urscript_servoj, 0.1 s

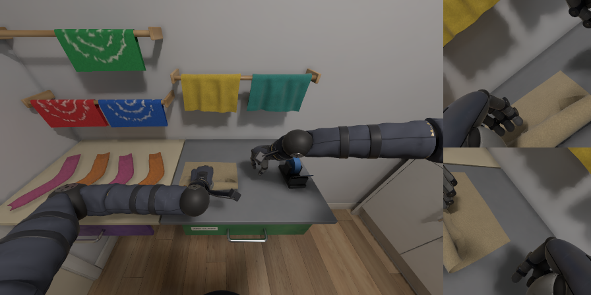R joints 116 45 -125 116 -113 43 -122, 531 -140 885, 0 0 -100, 91 42 0, 9, tips 15 29 125, 15 63 126, 7 44 74, -10 40 66, -22 39 59. L joints 66 31 -87 126 10 -95 89, 501 49 838, 34 -1 -94, -94 0 -34, 42, tips 15 -18 124, 21 -76 125, 4 -76 125, -13 -76 122, -28 -78 110. Torso joints 592. Base. Head 0 39. Camera 136 0 1315, 78 0 -63, 0 -100 0
servoj([2.0264, 0.7905, -2.1756, 2.0256, -1.9687, 0.7507, -2.1310]) # right
rq_move(231) # right
set_thumb([0.015, 0.029, 0.125]) # right
set_index([0.015, 0.063, 0.126]) # right
set_middle([0.007, 0.044, 0.074]) # right
set_ring([-0.010, 0.040, 0.066]) # right
set_little([-0.022, 0.039, 0.059]) # right
servoj([1.1467, 0.5343, -1.5266, 2.1932, 0.1767, -1.6565, 1.5488]) # left
rq_move(143) # left
set_thumb([0.015, -0.018, 0.124]) # left
set_index([0.021, -0.076, 0.125]) # left
set_middle([0.004, -0.076, 0.125]) # left
set_ring([-0.013, -0.076, 0.122]) # left
set_little([-0.028, -0.078, 0.110]) # left
set_torso([0.592])
set_base([0.000, 0.000, 0.0000])
set_head([-0.0008, 0.6808])

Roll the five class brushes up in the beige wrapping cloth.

rq_move(230) # right
set_thumb([0.014, 0.029, 0.125]) # right
set_index([0.015, 0.064, 0.126]) # right
set_middle([0.006, 0.044, 0.074]) # right
set_little([-0.021, 0.040, 0.059]) # right
servoj([1.1349, 0.5377, -1.5341, 2.1868, 0.1612, -1.6461, 1.5524]) # left
rq_move(142) # left
set_middle([0.004, -0.075, 0.125]) # left
set_base([0.000, 0.000, -0.0003])
